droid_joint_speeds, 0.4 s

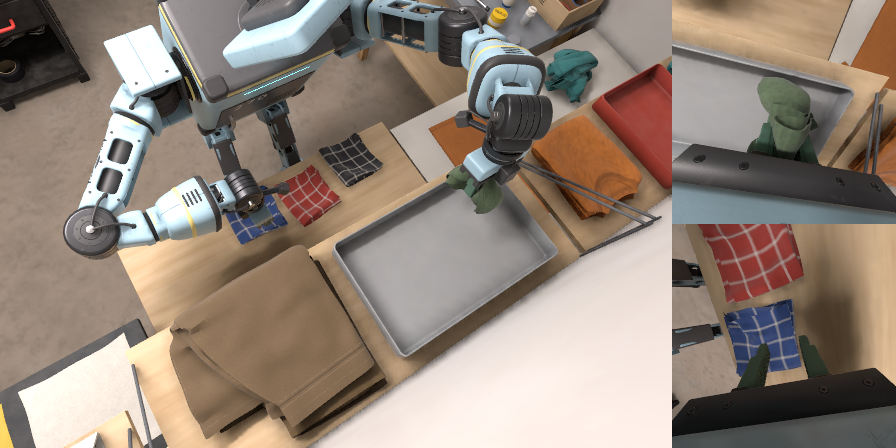R joints 108 50 -101 138 75 -72 -1, 326 -146 865, 0 19 -98, 100 0 -1, 41. L joints 143 19 -91 50 -78 107 33, 618 193 1227, 12 -1 -99, 1 100 -1, 20. Torso joints 421. Base. Camera 746 -314 1988, -25 27 -93, 53 84 10

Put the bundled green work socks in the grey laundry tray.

[0.00, 0.00, 0.00, 0.00, 0.00, 0.00, 0.00, 0.62, -0.05, -0.21, -0.04, -0.47, -0.07, -0.01, -0.27, 0.86, 0.000, 0.000, 0.000, 0.000]
